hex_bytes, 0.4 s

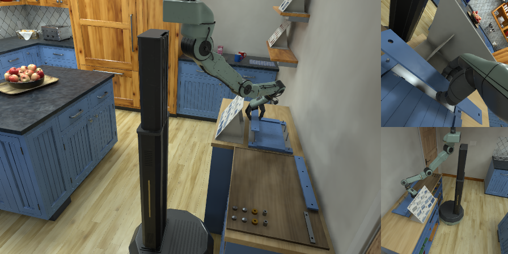R 493 775 1616, 11 98 14, -97 8 21, 44, tips 19 24 149, 31 87 150, 8 87 150, -13 52 67. Base. Camera 912, 3 48 88, 100 -6 0

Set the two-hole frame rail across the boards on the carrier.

85982EA1E800800800BEB800800800800800800800800800800800800800800800
